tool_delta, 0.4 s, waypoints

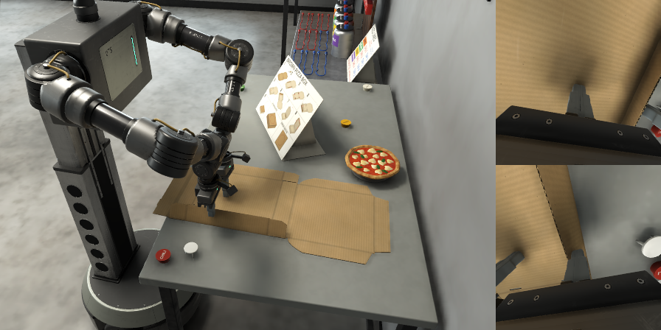R -125 973 967, 0 100 0, -23 0 -97, 0. L -82 1006 1099, 8 96 -27, -23 -25 -94, 0. Base. Camera 1022, 0 62 78, 100 0 0

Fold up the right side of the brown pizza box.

R483545497516500500501 L499497510501500500505 B500500500
